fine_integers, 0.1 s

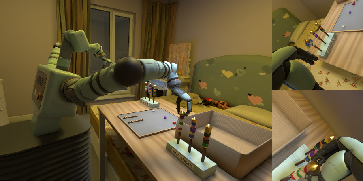R 422 -558 973, 0 0 -100, -14 -99 0, 19, tips 12 23 104, 18 55 105, 3 55 105. L 531 240 1077, 0 0 -100, -77 64 0, 81, tips 13 10 103, 18 -89 104, 3 -90 105. Base. Camera -140 -858 1209, 66 71 -23, 74 -67 5
42241,-55838,97299,31295,-2241,-9,1936,1163,2289,10410,1801,5500,10543,317,5471,10503,53114,23976,107702,13333,-28433,21,8060,1277,1034,10331,1779,-8904,10426,344,-8953,10525,0,0,0

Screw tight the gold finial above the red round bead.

42071,-55826,97296,31287,-2425,-54,2140,1163,2133,10409,1793,5648,10545,320,5542,10480,52964,24006,107775,13331,-28440,32,8060,1277,1034,10331,1779,-8904,10426,344,-8953,10525,4,0,4
